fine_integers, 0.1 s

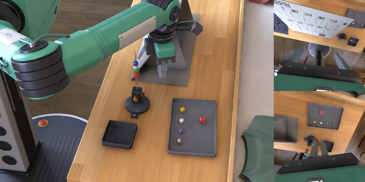R 541 -215 1052, 1 0 -100, 33 -94 1, 11. L 420 80 1219, 0 0 -100, 0 -100 0, 110. Camera 652 -1160 1901, -14 70 -70, 99 16 -3
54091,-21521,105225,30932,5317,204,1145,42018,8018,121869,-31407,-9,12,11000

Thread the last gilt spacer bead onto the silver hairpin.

50892,-19894,109338,30939,5326,98,774,41986,8043,121895,-31413,-7,-15,11000
